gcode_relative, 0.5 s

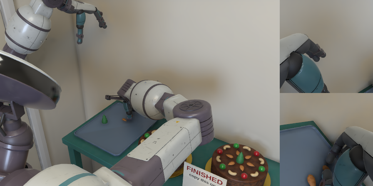R 859 203 858, 4 2 -100, 89 45 5, 7, tips 24 39 133, 26 78 135, 9 54 92. L 790 345 1289, 22 -1 -98, -97 12 -22, 119, tips 22 14 152, 30 -130 154, 6 -130 154. Camera -131 -520 1726, 71 48 -52, 55 -84 -2

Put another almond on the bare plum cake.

T1 G91 G1 X0.3 Y-0.4 Z-2.7 A0.0 B0.0 C0.0 S0.0
T1 M100 (thumb) -0.1 5.2 0.0
T1 M100 (index) 0.2 -4.7 0.1
T2 G91 G1 X0.1 Y0.0 Z0.0
